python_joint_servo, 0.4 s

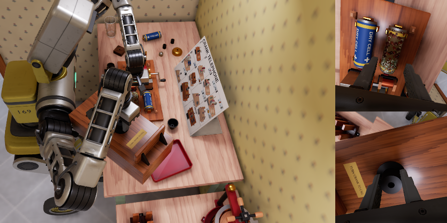R joints 148 60 -96 115 -42 115 20, 262 -244 1054, 0 1 -100, -70 71 0, 32. L joints 128 19 -117 117 118 -64 -7, 334 43 830, 0 0 -100, -100 0 0, 47. Torso joints 231. Base. Camera 253 -725 1844, 17 54 -83, 98 -16 10
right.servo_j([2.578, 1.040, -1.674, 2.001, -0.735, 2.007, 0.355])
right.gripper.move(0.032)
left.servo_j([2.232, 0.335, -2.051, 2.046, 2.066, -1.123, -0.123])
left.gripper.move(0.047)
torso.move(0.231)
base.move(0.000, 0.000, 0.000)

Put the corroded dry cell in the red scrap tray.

right.servo_j([2.581, 1.028, -1.672, 1.994, -0.730, 2.014, 0.352])
right.gripper.move(0.000)
left.servo_j([2.165, 0.287, -2.087, 2.039, 1.989, -1.062, -0.083])
